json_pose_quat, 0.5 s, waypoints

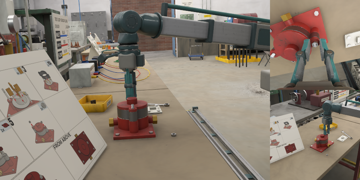R 788 301 98, 0 0 -100, -31 -95 0, 21. Base. Camera 829 1253 302, -5 -98 -20, -100 7 -5
{"arm": {"position": [0.788, 0.301, 0.098], "rotation": [0.000, -0.988, 0.155, 0.001], "gripper": 0.021}, "base": [0.000, 0.000, 0.000]}

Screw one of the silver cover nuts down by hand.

{"arm": {"position": [0.789, 0.301, 0.099], "rotation": [0.000, -0.990, 0.138, 0.001], "gripper": 0.006}}
